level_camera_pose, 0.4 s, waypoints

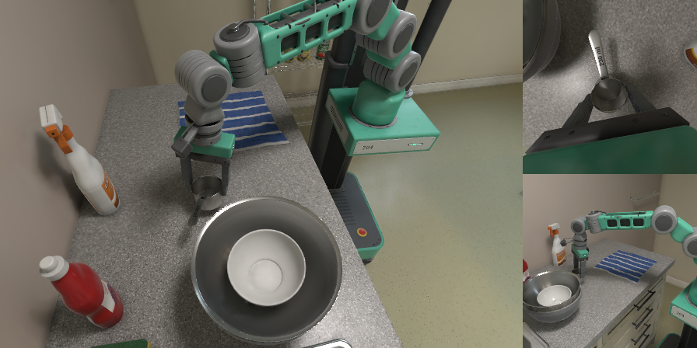R -115 499 398, -9 99 -7, -99 -8 13, 72. Camera 571, 2 75 66, 100 -2 0
R471625349491599493401492513072

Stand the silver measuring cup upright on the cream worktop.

R471630347491599493401492513059
